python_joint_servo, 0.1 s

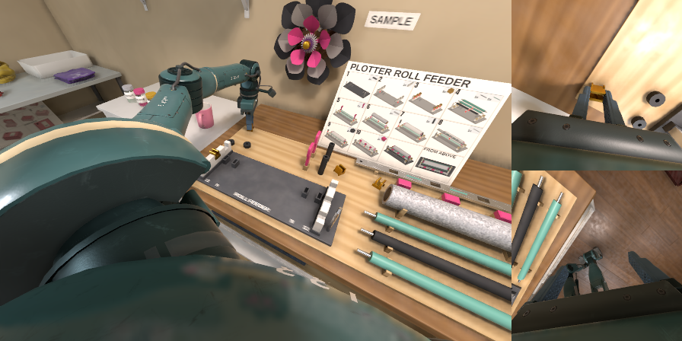R joints 142 77 -124 125 -71 98 -114, 329 -328 1042, 0 0 -100, -34 -94 0, 110. L joints 87 60 -96 42 -85 83 -68, 500 598 885, 0 0 -100, -76 -65 0, 24. Torso joints 366. Base. Head 50 45. Camera 82 62 1296, 45 54 -71, 77 -64 0
right.servo_j([2.485, 1.349, -2.166, 2.184, -1.244, 1.715, -1.996])
right.gripper.move(0.110)
left.servo_j([1.510, 1.042, -1.669, 0.731, -1.479, 1.448, -1.180])
left.gripper.move(0.024)
torso.move(0.366)
base.move(0.000, 0.000, 0.000)
head.move(0.873, 0.787)

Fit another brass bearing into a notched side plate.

right.servo_j([2.486, 1.351, -2.166, 2.186, -1.244, 1.716, -1.995])
left.servo_j([1.564, 1.088, -1.668, 0.815, -1.503, 1.494, -1.098])
left.gripper.move(0.000)
head.move(0.870, 0.785)
